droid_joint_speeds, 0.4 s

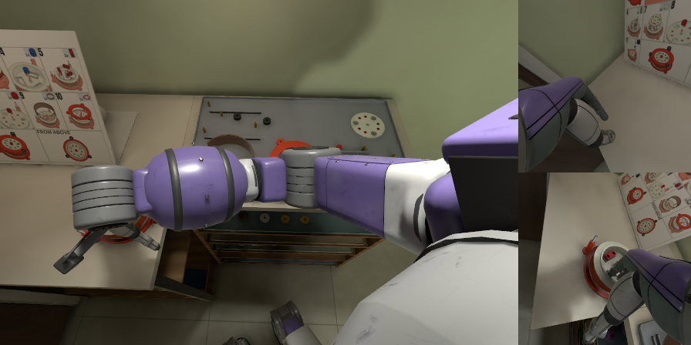R joints 61 7 -70 104 21 -93 51, 379 112 48, -19 -8 -98, 89 41 -21, 67, tips 15 -9 124, 15 102 125, 7 44 75, -10 40 66. L joints 92 67 -84 108 41 -80 93, 511 364 134, 0 0 -100, -71 -71 0, 9, tips 15 -29 124, 15 -64 125, 7 -43 74, -10 -40 66. Torso joints 463. Base. Head -29 60. Camera 130 -33 533, 44 -25 -86, -49 -87 0

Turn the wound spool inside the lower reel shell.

[0.03, -0.13, -0.01, -0.16, -0.02, 0.03, 0.00, 0.30, 0.000, 0.000, 0.000, 0.000, 0.000, 0.000, 0.000, 0.000, 0.000, 0.000, 0.000, 0.000, 0.00, 0.00, 0.00, 0.00, 0.00, 0.00, 0.00, 0.91, 0.000, 0.000, 0.000, 0.000, 0.000, 0.000, 0.000, 0.000, 0.000, 0.000, 0.000, 0.000, 0.000, 0.000, 0.000, 0.000, 0.00, 0.00]
